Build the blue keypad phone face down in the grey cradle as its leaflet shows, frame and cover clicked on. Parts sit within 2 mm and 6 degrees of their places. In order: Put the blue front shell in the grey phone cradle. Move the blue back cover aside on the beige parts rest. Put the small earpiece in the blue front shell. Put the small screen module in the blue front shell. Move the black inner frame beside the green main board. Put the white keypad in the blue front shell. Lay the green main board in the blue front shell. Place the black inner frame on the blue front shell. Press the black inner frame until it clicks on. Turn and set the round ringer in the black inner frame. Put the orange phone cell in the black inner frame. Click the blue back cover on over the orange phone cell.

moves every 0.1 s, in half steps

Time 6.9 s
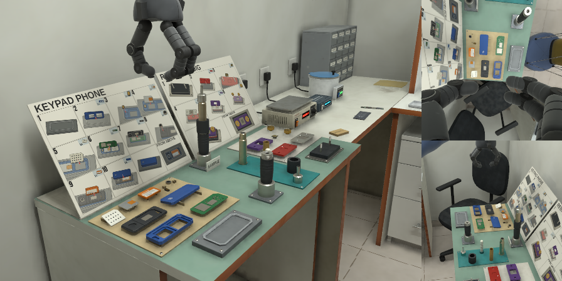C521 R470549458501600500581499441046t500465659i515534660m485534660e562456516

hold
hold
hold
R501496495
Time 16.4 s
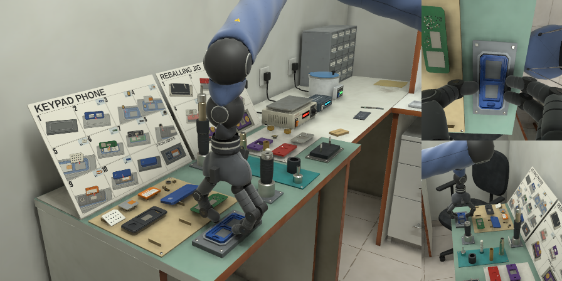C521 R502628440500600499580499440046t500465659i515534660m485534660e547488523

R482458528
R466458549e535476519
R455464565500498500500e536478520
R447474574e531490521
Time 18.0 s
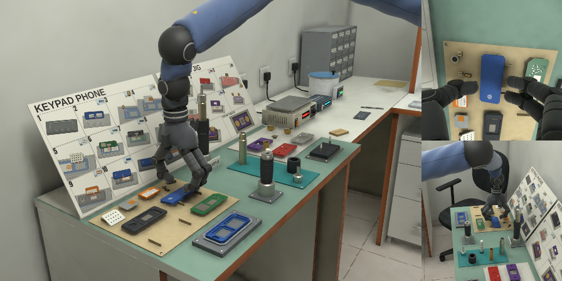C521 R473625483500600500581500442046t500465659i515534660m485534660e557488531

R499506498499502498500
R499518498497502495500e490536506
R500524500498502492500e486548508
R500522500499502494500e492542510
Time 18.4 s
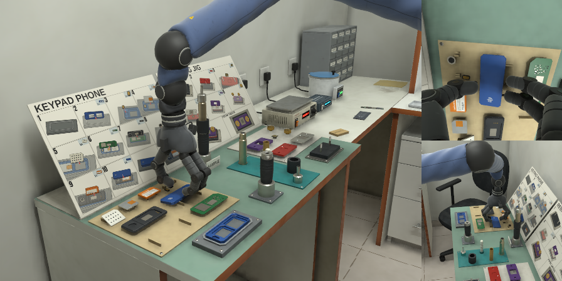C521 R473629483503600498580496441046t500465659i515534660m485534660e556493532

R501514497
R503508498
R501502497
hold
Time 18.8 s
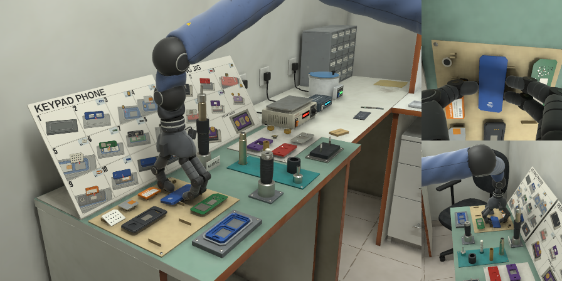C521 R473631483504600498580495440046t500465659i515534660m485534660e555496533

hold
hold
Rt500504500i500495500m500495500
hold
Rt500503500i500495500m500495500
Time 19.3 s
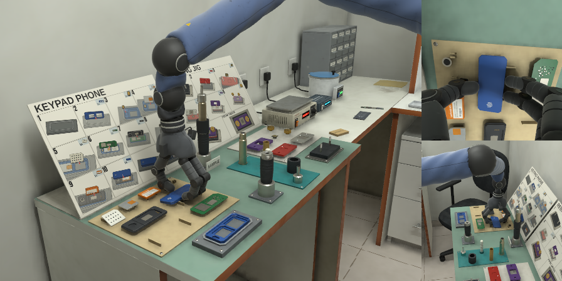C521 R473631483504600498580495440042t500467659i515531660m485531660e555496533

Ri500500499m500500499
Rt500504498i500499499m500499499
Rt500506497i500497498m500497498
Ri500496499m500496499
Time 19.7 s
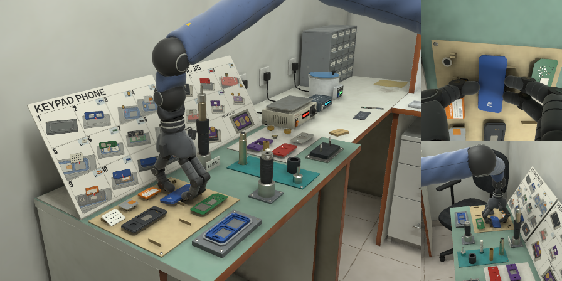C521 R473631483504600498580495440041t500467659i515531660m485531660e555496533

hold
Rt500506498
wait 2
R501490497
R502482496501500502500
R501470486
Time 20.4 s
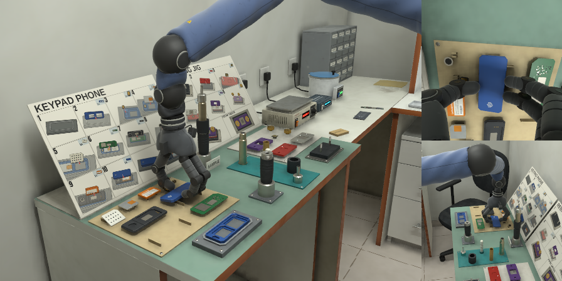C521 R473629483503600498580496440041t500468659i515531660m485531660e555495533

R500462469502500503500
R497464445503500505500
R498470424
R497480410502500503500e462490465
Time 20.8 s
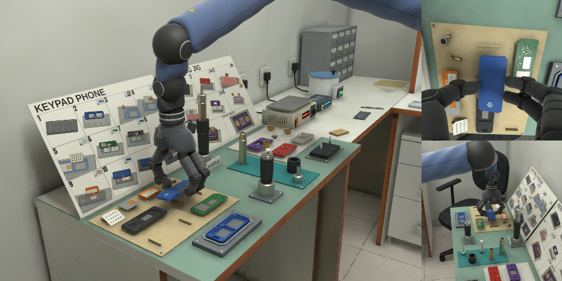C521 R472622470501600499580499440041t500468659i515531660m485531660e553492530

R496488402503500505500e456492459
R497498399e449504454
R496508402502500503500e449510454
R498518412502500503500
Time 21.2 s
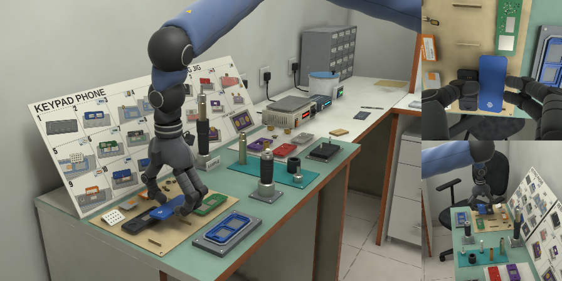C521 R471623449498600502580503440041t500468659i515531660m485531660e542490519

R500528427502500503500
R500532453502500503500
R500532474503500505500
R502522487
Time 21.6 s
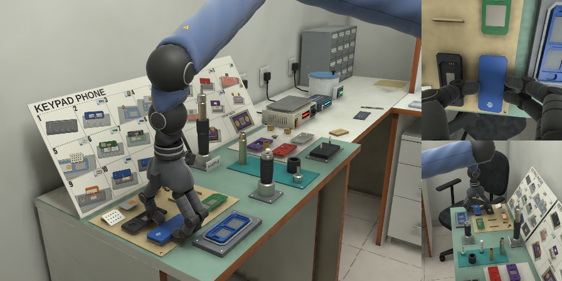C521 R471631440495600504580506440041t500468659i515531660m485531660e535495513

R501512495501500502500
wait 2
Rt500504498i500497499m500497499
Rt500501499i500499500m500499500
Rt500499500i500501500m500501500
Rt500498500i500502500m500502500
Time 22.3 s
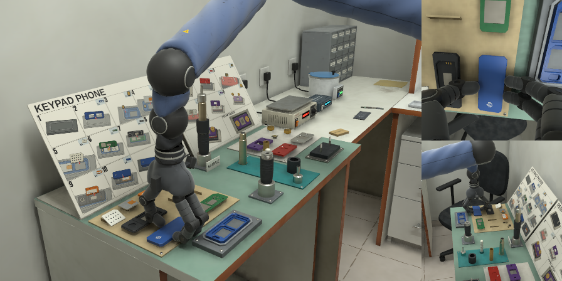C521 R471632440495600504580507440042t500467659i515531660m485531660e534496513

Rt500498500i500503500m500503500
Ri500502500m500502500
Ri500501500m500501500
hold
hold
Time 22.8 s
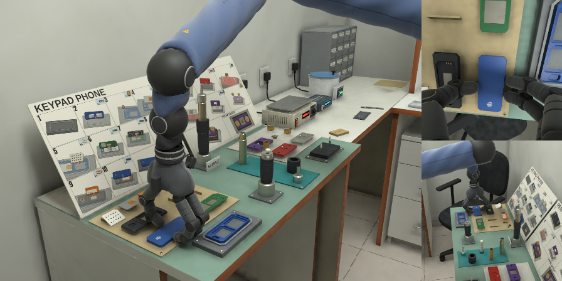C521 R471632440495600504580507440046t500465659i515534660m485534660e534496513

R501486497t500497502i500503503m500503503
R501474502500502500500
R498464513499512498500i500502502m500502502e515480509
R493462527496526498500
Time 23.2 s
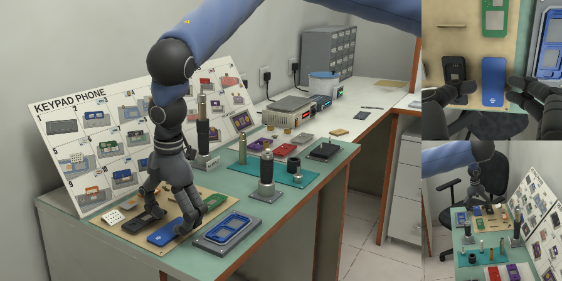C521 R471626442496600504576506435051t500463661i515536663m485536663e536493514

R488464545492546495500
R487470559489564493500
R487478567487572494500e540526550
R483482569487576494500e545528555
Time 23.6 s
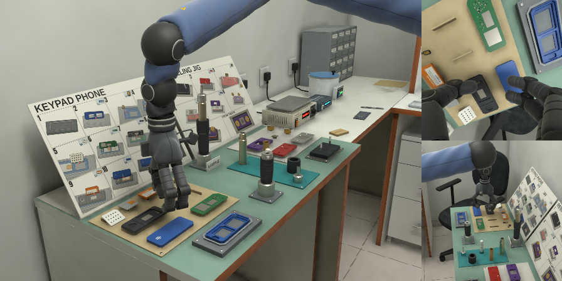C521 R467620456500600496537496407051t500462661i515536663m485536663e544495523

R483486571485576495500e552532558
R484490573485576498500
R485494572487576501500
R486498574487576501500
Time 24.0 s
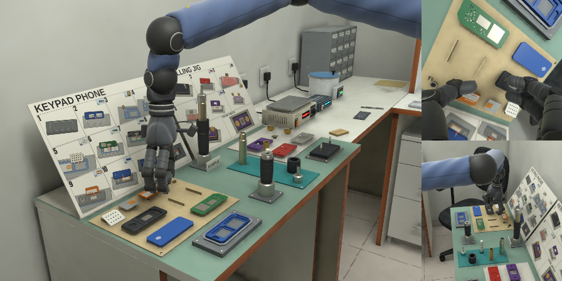C521 R464619472495599485479484403051t500462661i515536663m485536663e557503536

R488502568486572504500e562542551
R487506564487568506500
R490506553491552505500
R493510542494536506500
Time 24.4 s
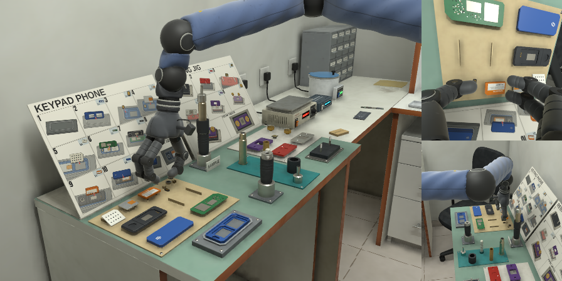C521 R461621485485597481440475424051t500462661i515536663m485536663e569511546

R495514522498518504500
R499516510
R500510500
hold
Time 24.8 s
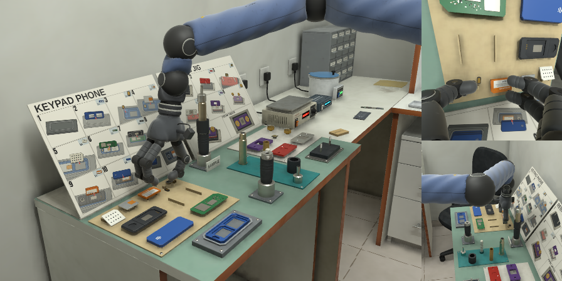C521 R460624488483597481436474427051t500462661i515536663m485536663e572515548

hold
R501506497
R501516497500502500500
R501520497
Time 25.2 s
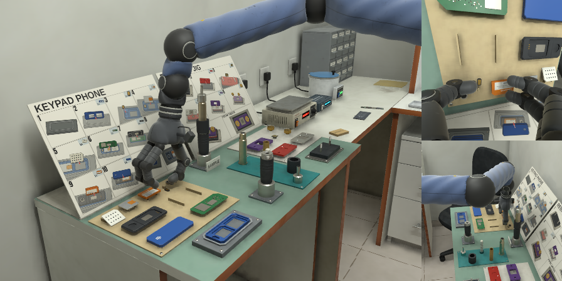C521 R460626488483597481436474428051t500462661i515536663m485536663e571516548

R499518498
R501512497
R501506497e497504499
R502502499e496500498
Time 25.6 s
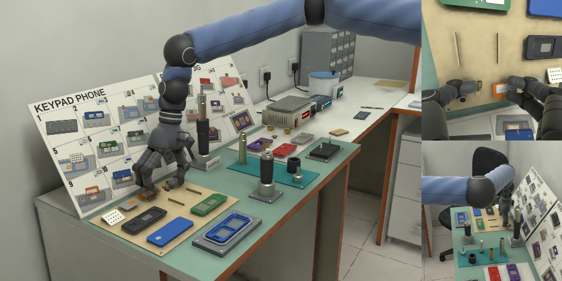C521 R460629488483597481436474428051t500462661i515536663m485536663e571517548

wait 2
R501496497
hold
R499498494
R495498489
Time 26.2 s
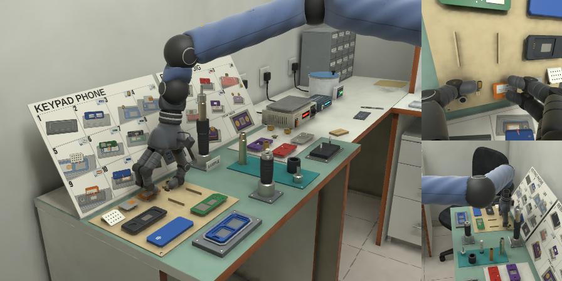C521 R460629488483597481436474428051t500462661i515536663m485536663e571517548

R489498481
R484498474
R486498478
R494496487
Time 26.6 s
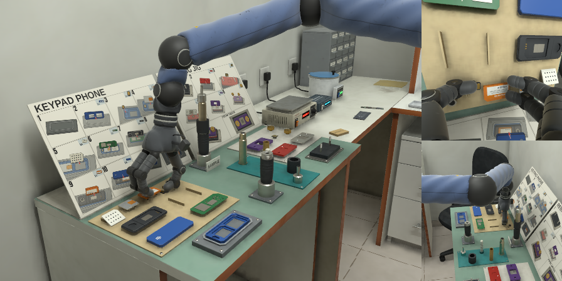C521 R457630484483597481436474428051t500462661i515536663m485536663e567518545

R500494496
hold
R501496497
hold
R502496499
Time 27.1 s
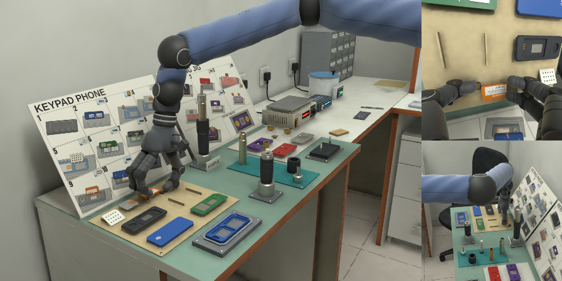C521 R457629483483597481436474428051t500462661i515536663m485536663e567517545

R503494501
R503490501t500505497i500496497m500496497
R503480501t500513497i500488497m500488497
R503470501502496499500t500512498i500488498m500488498
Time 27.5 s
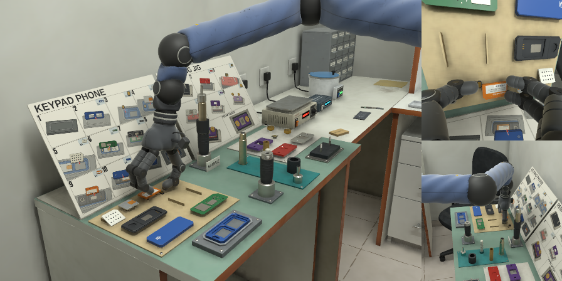C521 R457627484483597481436474428043t500467659i515532661m485533661e567517546

R506472506503480498500i500489499m500489499
R508480509505462497500t500506500i500495500m500495500
R506488510509440495500t500503500i500495500m500495500e468466475
R504492507511424495500t500501500i500495500m500495500e450458460
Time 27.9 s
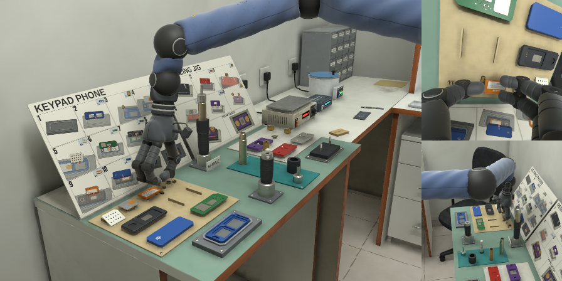C521 R459623486490598481458478412023t500477659i515522660m485522660e564511543

R502494503514416496500t500501500i500496500e447456455
R504496502514414496500t500503500
R505496501513414499500t500501500
R503496501514416503500t500504498i500496499m500496499e463458459
